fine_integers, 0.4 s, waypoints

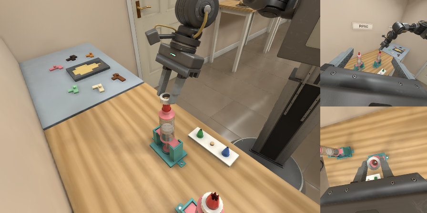R 633 -325 257, 42 -8 -91, -18 -98 0, 36. L 471 138 458, 53 -84 -7, -84 -53 -9, 110. Base. Camera 903 -94 536, -54 -52 -67, -66 75 -6
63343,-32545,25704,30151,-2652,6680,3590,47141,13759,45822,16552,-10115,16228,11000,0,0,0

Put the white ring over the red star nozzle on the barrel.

63296,-32686,25009,30172,-2665,6708,2533,47100,13678,45868,16551,-10126,16233,11000,3,0,1
